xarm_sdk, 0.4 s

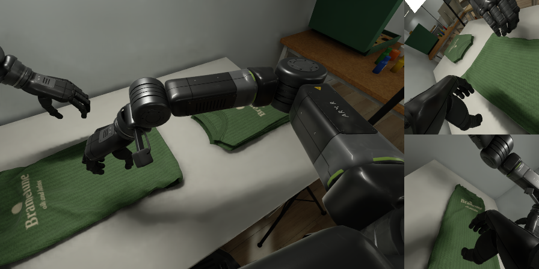R 379 94 133, 4 9 -99, 13 99 10, 47, tips 15 15 125, 21 78 125, 4 77 125, -13 78 122, -28 80 109. L 611 203 131, 11 7 -99, 13 99 8, 51, tips 15 -14 124, 21 -80 125, 4 -80 125, -13 -80 121, -28 -82 109. Base. Head -20 49. Camera 94 -25 557, 57 -23 -79, -34 -94 2
right.set_servo_cartesian([378.6, 94.2, 132.8, 174.3, 1.8, 172.1])
right.set_gripper_position(418)
right.move_thumb(15.1, 15.4, 124.6)
right.move_index(20.9, 77.7, 125.3)
right.move_middle(4.1, 77.5, 125.1)
right.move_ring(-12.7, 78.1, 121.6)
right.move_little(-28.0, 80.3, 109.1)
left.set_servo_cartesian([610.5, 203.3, 130.9, 175.4, 5.6, 172.0])
left.set_gripper_position(454)
left.move_thumb(15.2, -13.8, 124.4)
left.move_index(21.3, -79.8, 125.3)
left.move_middle(4.0, -80.2, 125.3)
left.move_ring(-12.5, -80.5, 121.3)
left.move_little(-27.9, -81.9, 109.2)
base.move(0.0, 0.0, 0.0)
head.move(-20.2, 48.8)

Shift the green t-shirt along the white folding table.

right.set_servo_cartesian([379.7, 73.8, 114.5, 175.7, 1.9, 177.3])
right.set_gripper_position(358)
right.move_thumb(15.1, 17.3, 124.2)
right.move_index(20.8, 76.8, 125.3)
right.move_middle(4.1, 75.4, 125.1)
right.move_ring(-12.7, 76.4, 121.6)
right.move_little(-28.0, 78.6, 109.1)
left.set_servo_cartesian([604.5, 159.8, 113.1, 177.1, 6.0, 177.3])
left.set_gripper_position(338)
left.move_thumb(15.2, -26.4, 123.4)
left.move_index(21.2, -71.6, 125.3)
left.move_middle(4.0, -75.0, 125.3)
left.move_ring(-12.5, -76.9, 121.3)
left.move_little(-27.9, -78.5, 109.2)
